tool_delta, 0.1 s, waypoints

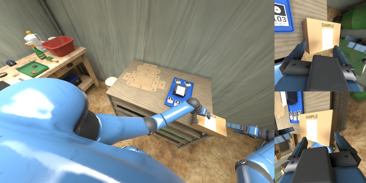R 676 671 204, -37 77 52, 82 53 -20, 94. L 493 668 299, 64 77 0, 63 -53 -56, 94. Base. Head 30 51. Camera 1607, 0 78 62, 100 0 0

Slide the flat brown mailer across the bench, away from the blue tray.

R509492506500500501460 L507489497500500500460 B500501500
